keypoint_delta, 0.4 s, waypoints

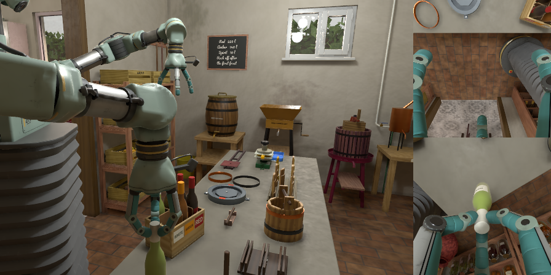R -98 297 497, 0 100 0, 14 0 -99, 14, tips 0 -15 144, 13 7 144, -13 7 144. L -127 61 1157, 0 100 0, 20 0 -98, 142, tips 0 82 147, 71 -41 147, -71 -41 147. Base. Camera 536, 0 22 98, 100 -2 0

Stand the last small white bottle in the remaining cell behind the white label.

R500454604500501485498501512t500519489i475487482m525487482 L501501502499499499499499499 B500500500
